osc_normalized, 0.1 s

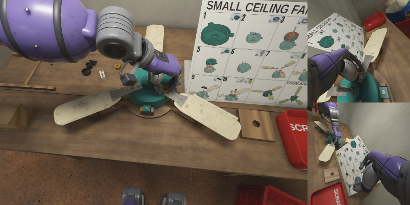R 365 -415 323, 0 -1 -100, 74 67 0, 16, tips 17 25 106, 17 69 108, 6 44 74, -10 40 66. L 421 -1 92, 1 1 -100, -37 93 1, 13, tips 26 -34 123, 25 -66 125, 5 -59 124, -10 -41 57. Base. Head 6 61. Camera 160 7 469, 48 5 -88, 10 -100 0

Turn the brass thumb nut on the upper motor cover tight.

[0.000, 0.000, 0.000, 0.000, 0.000, 0.000, 0.67, 0.000, 0.000, 0.000, 0.000, 0.000, 0.000, 0.000, 0.000, 0.000, 0.000, 0.000, 0.000, -0.002, 0.000, 0.000, -0.007, 0.001, -0.127, 1.00, 0.000, 0.000, 0.000, 0.000, 0.000, 0.000, 0.000, 0.000, 0.000, 0.000, 0.000, 0.000, 0.000, 0.000, 0.000, 0.000, 0.000]
